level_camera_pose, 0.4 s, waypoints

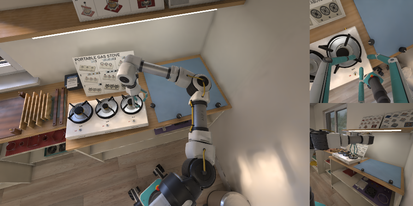R -101 811 467, 12 99 4, 75 -6 -66, 43, tips 0 -28 199, 25 14 200, -25 14 199. Base. Head -39 60. Camera 1767, 0 87 49, 100 0 0
R475703367512599504575494434043t500500500i500500500m500500500 B500500500 E500500

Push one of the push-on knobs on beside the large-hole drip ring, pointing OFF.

R493714378524597505564488424044
